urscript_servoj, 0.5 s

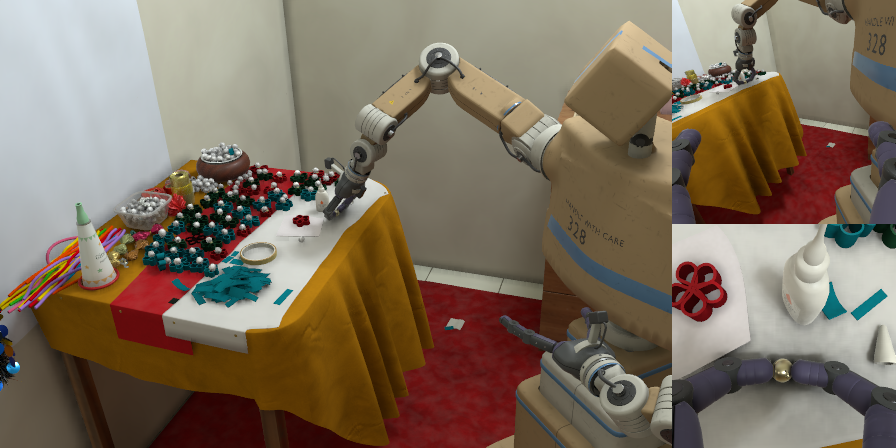R joints -25 121 6 102 -56 -10 -93, 397 -630 7, 26 -43 -86, -86 -51 0, 11, tips 0 -15 130, 0 13 130. L joints 34 49 -19 121 -58 38 139, 304 106 131, -16 -99 -7, -98 16 -13, 126, tips 0 75 146, 0 -74 147. Torso joints 307. Camera 945 878 869, -30 -82 -49, -92 38 -8
servoj([-0.4277, 2.1091, 0.1076, 1.7727, -0.9733, -0.1734, -1.6145]) # right
rq_move(232) # right
set_thumb([0.000, -0.015, 0.130]) # right
set_index([0.000, 0.013, 0.130]) # right
servoj([0.5907, 0.8510, -0.3245, 2.1072, -1.0065, 0.6704, 2.4337]) # left
rq_move(0) # left
set_thumb([0.000, 0.075, 0.146]) # left
set_index([0.000, -0.074, 0.147]) # left
set_torso([0.307])

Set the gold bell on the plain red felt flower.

servoj([-0.6158, 2.3354, 0.2492, 1.5068, -1.0143, 0.0278, -1.4920]) # right
rq_move(255) # right
set_thumb([0.000, -0.013, 0.129]) # right
set_index([0.000, 0.009, 0.128]) # right
servoj([0.5919, 0.8504, -0.3253, 2.1063, -1.0069, 0.6702, 2.4335]) # left
